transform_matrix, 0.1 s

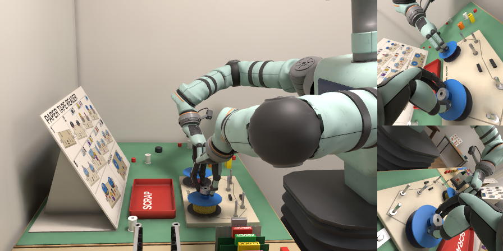R 410 -185 72, 1 0 -100, -21 98 0, 28, tips 13 19 105, 18 59 105, 3 59 105. L 407 -14 73, -1 1 -100, -53 85 1, 25, tips 11 -21 104, 20 -58 105, 3 -59 105. Base. Camera 530 802 438, -9 -97 -25, -100 8 3
right matrix: -0.977 -0.211 0.006 0.410 -0.211 0.977 0.003 -0.185 -0.007 0.002 -1.000 0.072; gripper: 0.028; thumb: 0.013 0.019 0.105; index: 0.018 0.059 0.105; middle: 0.003 0.059 0.105
left matrix: -0.850 -0.528 -0.006 0.407 -0.528 0.849 0.009 -0.014 0.000 0.010 -1.000 0.073; gripper: 0.025; thumb: 0.011 -0.021 0.104; index: 0.020 -0.058 0.105; middle: 0.003 -0.059 0.105
base: 0.000 0.000 0.000

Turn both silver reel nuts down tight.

right matrix: -0.780 -0.625 0.003 0.410 -0.625 0.780 0.006 -0.185 -0.006 0.003 -1.000 0.073; gripper: 0.025; thumb: 0.013 0.023 0.105; index: 0.018 0.056 0.105; middle: 0.003 0.056 0.105
left matrix: -0.517 -0.856 0.002 0.409 -0.856 0.517 0.002 -0.014 -0.003 0.000 -1.000 0.074; thumb: 0.012 -0.023 0.105; index: 0.018 -0.058 0.105; middle: 0.004 -0.059 0.105
